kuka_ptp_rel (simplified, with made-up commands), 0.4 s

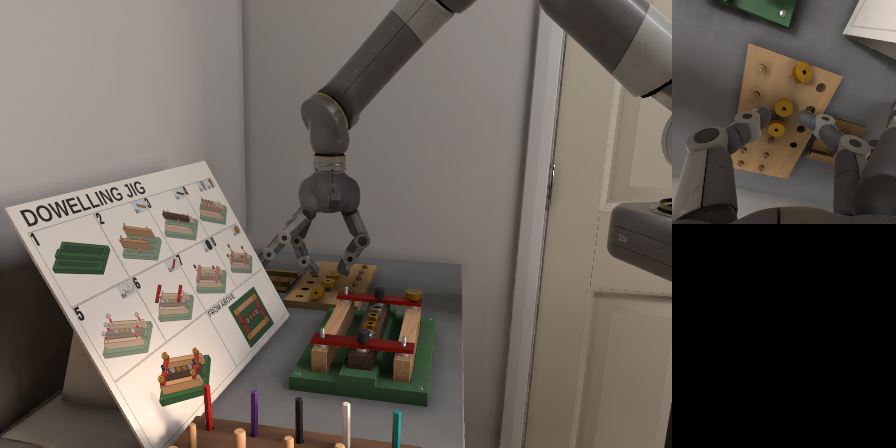R joints 22 42 -16 94 0 54 -50, 549 -328 928, 0 0 -100, 99 -15 0, 33, tips 0 -29 175, 30 124 157, 0 27 178, -30 121 160. Torso joints 799. Base. Camera 743 673 1243, -20 -95 -23, -98 20 2

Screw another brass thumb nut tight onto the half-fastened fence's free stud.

PTP_REL {A1 -0.07, A2 0.39, A3 0.04, A4 -0.11, A5 0.21, A6 -0.30, A7 0.13}
